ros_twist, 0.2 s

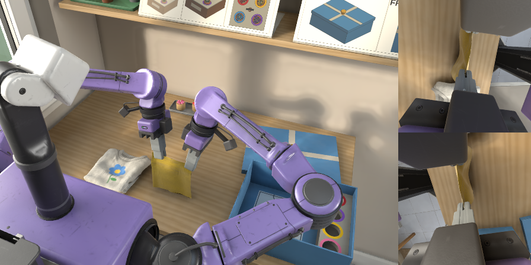R 401 -128 136, -15 20 -97, 99 -3 -16, 2. L 407 -28 136, -17 -17 -97, -98 9 15, 2. Base. Camera -247 -410 841, 71 28 -64, 38 -93 1

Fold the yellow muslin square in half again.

right_twist: {linear: {x: -0.002, y: 0.001, z: 0.005}, angular: {x: 0.00, y: 0.01, z: 0.01}}
right_gripper: {position: 0.003}
left_twist: {linear: {x: 0.000, y: 0.001, z: 0.006}, angular: {x: 0.00, y: 0.00, z: 0.00}}
left_gripper: {position: 0.000}
cmd_vel: {linear: {x: 0.000, y: 0.000}, angular: {z: 0.00}}
